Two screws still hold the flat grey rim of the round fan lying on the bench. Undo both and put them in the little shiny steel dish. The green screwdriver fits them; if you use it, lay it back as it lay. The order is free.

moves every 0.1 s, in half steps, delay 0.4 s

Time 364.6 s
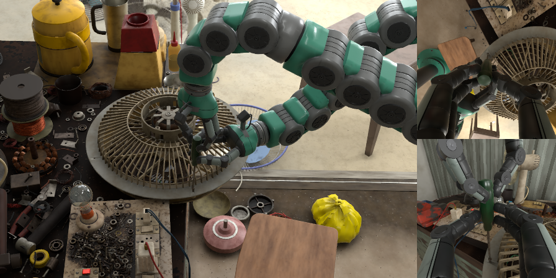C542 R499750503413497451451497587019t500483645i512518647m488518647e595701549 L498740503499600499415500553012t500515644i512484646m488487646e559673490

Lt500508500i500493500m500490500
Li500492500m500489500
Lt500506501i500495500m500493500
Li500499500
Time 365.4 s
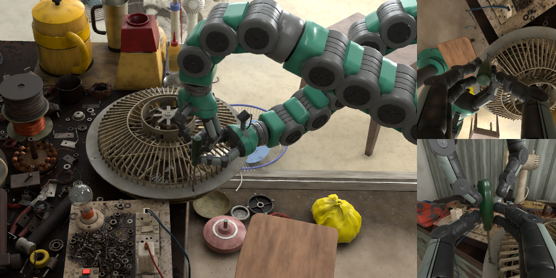C542 R500750503413497451451497587018t500483645i512518647m488518646e595701549 L498740503499600499415500553033t500525645i512474646m488475646e559673490

L500500500496610503500
L502498500496616501500
L504500499496616501500
L504500499496616501500
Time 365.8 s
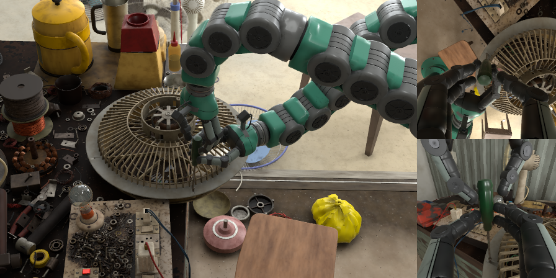C542 R499750503413497451451497587018t500483645i512518647m488518646e595701549 L498740503496600501436497577033t500525646i512475646m488475646e562667486

L502500498494618501500
L500500498494618501500
L500500498496616501500
L500500498496616501500
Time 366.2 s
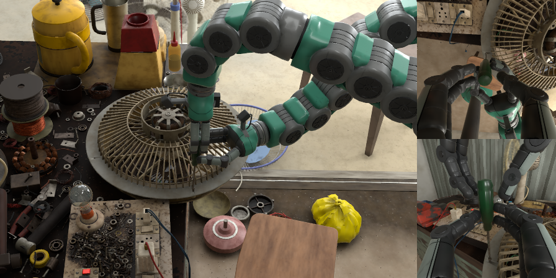C542 R500750503413497451451497587018t500483645i512518647m488518646e595701549 L499739503496600501522500597033t500526646i512475646m488475646e562665484

L500500498496618501500
L500500498496618501500
L498500498496616501500
L498500498496616501500
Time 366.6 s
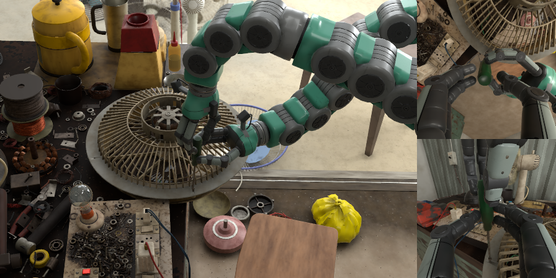C542 R500750503413497451451497587018t500483645i512518647m488518646e595701549 L499739503495600501582503558033t500526646i512475646m488475646e562664483

L498500500496618501500
L497500496496618503500
L498500498496618503500
L498500498494616501500
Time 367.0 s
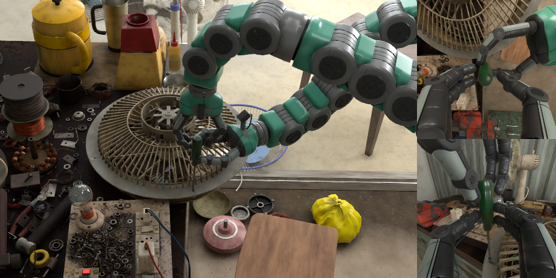C542 R500750503413497451451497587018t500483645i512518647m488518646e595701549 L499739502495600501597505478033t500526646i512475646m488475646e561665481

L498500500494616501500
L498500500496618501500
L500500500496618501500
L500500500494616501500e488526482
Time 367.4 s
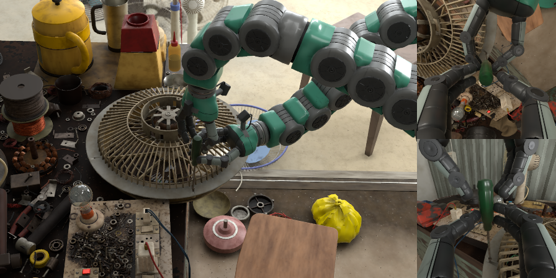C542 R500750503413497451451497587018t500483645i512518647m488518646e595701549 L498739502495600502549504413033t500526646i512475646m488475646e561666480

L498500502496604501500e491522485
L498502500498580500500e495506497
L500502502498552500500e501494508
L500500500e503494506
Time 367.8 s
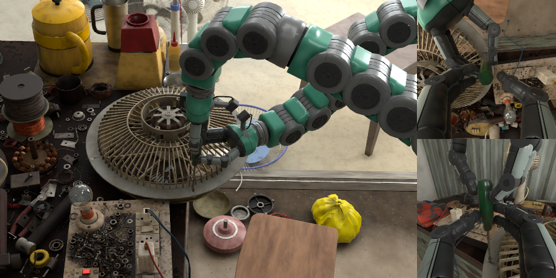C542 R500750503413497451451497587018t500483645i512518647m488518646e595701549 L498739502496600502468500405033t500526646i512475646m488475646e559669477

L500502500500506500500e500498502
hold
hold
L498500500
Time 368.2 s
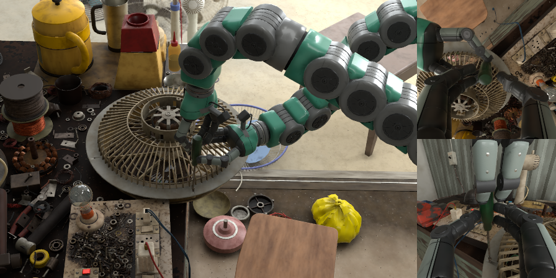C542 R499750503413497451451497587018t500483645i512518647m488518646e595701549 L498739502496600502426498433033t500526646i512475646m488475646e559669477

L498500498t500497500i500502500m500502500
Lt500495500i500505500m500505500
Lt500495500
Lt500495500i500505500m500505500
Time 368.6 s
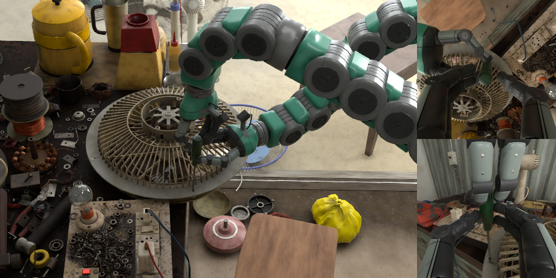C542 R500750503413497451451497587018t500483645i512518647m488518646e595701549 L498739502496600502425498433033t500526646i512475646m488475646e558669477

Lt500495500i500505500m500505500
Lt500495500i500505500m500505500
Lt500495500i500505500m500505500
Lt500499500i500499500m500505500
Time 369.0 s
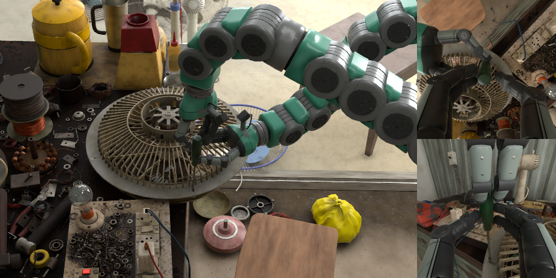C542 R500750503413497451451497587018t500483645i512518647m488518646e595701549 L498739502496600502425498433024t500521646i512479646m488480646e558670477

Lt500495498i500504499m500503499
Lt500484493i500513495m500511496
Lt500479490i500517493m500514494
hold
Li500517494m500514494
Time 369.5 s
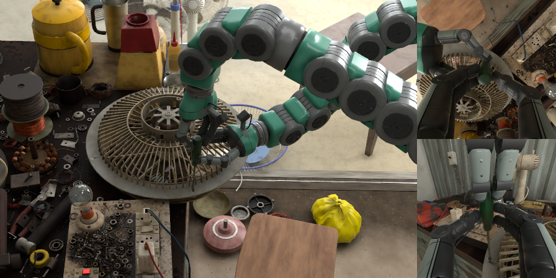C542 R499750503413497451451497587018t500483645i512518647m488518646e595701549 L498739502496600502426498433016t500517646i512482647m488485647e558670477

Rt500516493m500488496
hold
hold
L500500500
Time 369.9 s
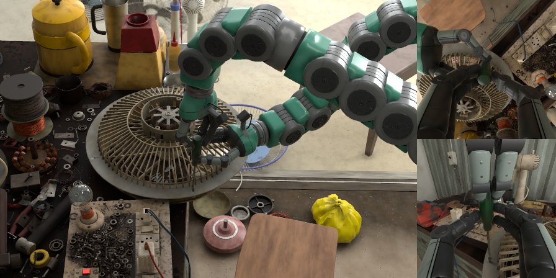C542 R500750503413497451451497587018t500483645i512518647m488518646e595701549 L498739502496600502426498433012t500514645i512484646m488486646e558670477

Rt500513495i500490497m500491498 L500502500
Rt500504498i500497499m500497499
Rt500499500i500501500m500501500 L500502500
Rt500499500i500501500
Rt500498500i500502500m500502500
Rt500498500i500502500m500502500
Rt500495500i500504500m500505500
Rm500503500
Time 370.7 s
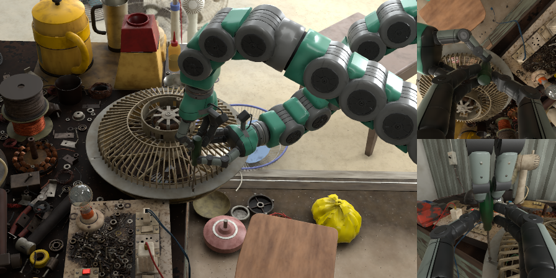C542 R500750503413497451451497587022t500480646i512520647m488520647e595701549 L498740502496600502426498433012t500514645i512484647m488486646e558670477

hold
hold
hold
hold
L500502500502476500500
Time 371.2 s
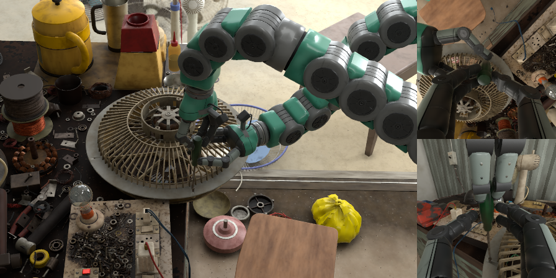C542 R500750503413497451451497587031t500476646i512523647m488524647e595701549 L498740502496600502425498433012t500514645i512484647m488486646e558670477

L500502500504448497500
L502502498507416497500
L501502496507392497500t500479490i500519492m500516494
L504500499507380497500t500477488i500521491m500518492
L504500501508376499500t500474486i500523489m500520491
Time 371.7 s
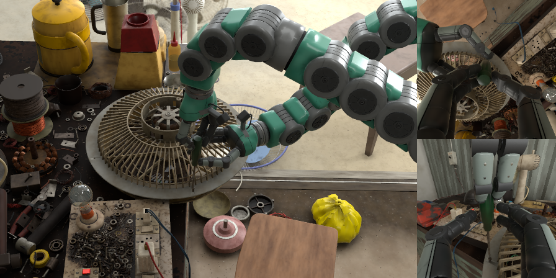C542 R500750503413497451451497587031t500475646i512524647m488524647e595701549 L498740502497600502438500422012t500514645i512484647m488486646e558669478

L504500499506376499500
L504500499506378499500
R500498500 L504502499506376499500
L502500502506376499500
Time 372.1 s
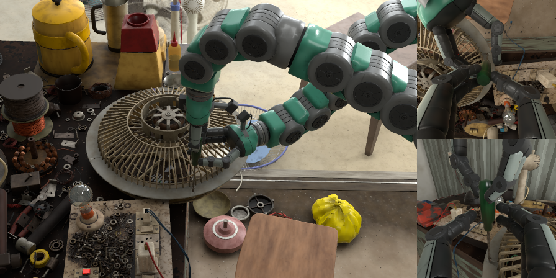C542 R500750503413497451451497587031t500475646i512524647m488524647e595701549 L498740502496600505513506401011t500514644i512484646m488486646e561665478

L503500504504376499500
L503500504504378499500
L501500504504376499500
L500500502506376499500
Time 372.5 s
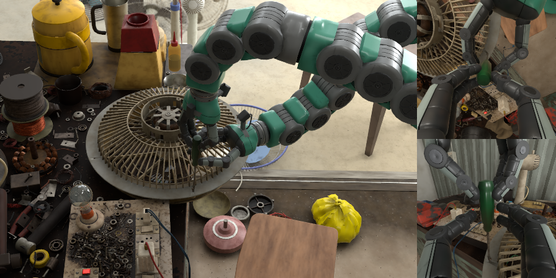C542 R500750503413497451451497587031t500475646i512524647m488524647e595701549 L499740502492600504584509447011t500513644i512484646m488486646e564662480

L501500504506376499500
L498498502504382499500
L497498505504402499500
L496500501504428499500
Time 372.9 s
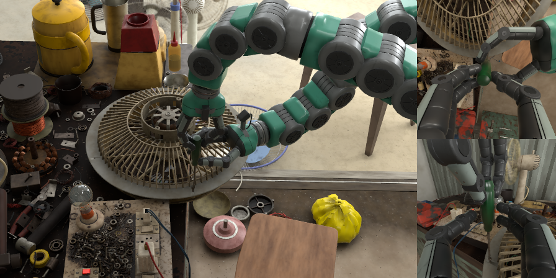C542 R500750503413497451451497587031t500475646i512524647m488524647e595701549 L499740503492600500595508531011t500513644i512484646m488487646e564662483

L500500500502460500500
hold
hold
L500502500500500498500
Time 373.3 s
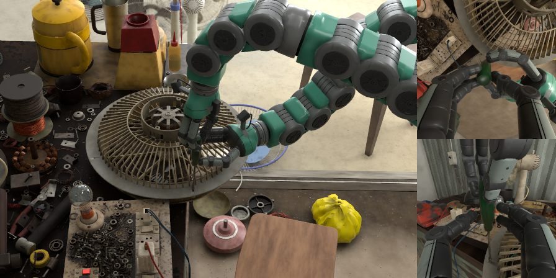C542 R500750503413497451451497587031t500475646i512524647m488524647e595701549 L499740503493600498553505585011t500514644i512484646m488487646e563664485

hold
L500500500
hold
L500498500500502500500
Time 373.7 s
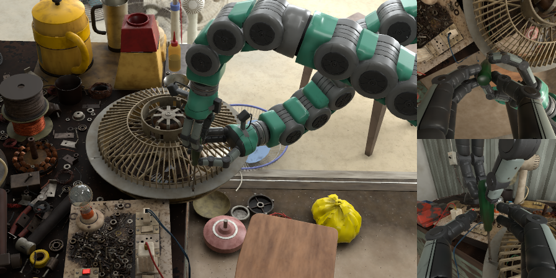C542 R500750503413497451451497587031t500475646i512524647m488524647e595701549 L499740503493600498547505588011t500514644i512484646m488487646e563664485

L500498500500508500500
L500496500498510500500
L500492500
L500490500500502500500t500475487
L500486498
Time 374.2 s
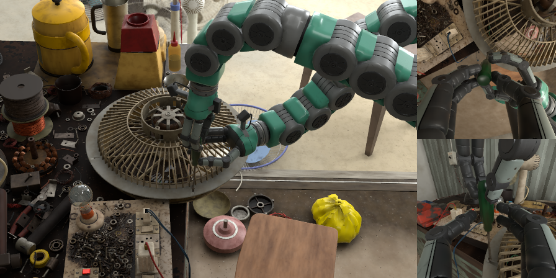C542 R500750503413497451451497587031t500475646i512524647m488524647e595701549 L499740503494600498548505588011t500514644i512484646m488487646e563664485

L500486500
Lt500480491i500520492m500516493
Lt500483493i500517493m500514495
Lt500480491i500519492m500516493
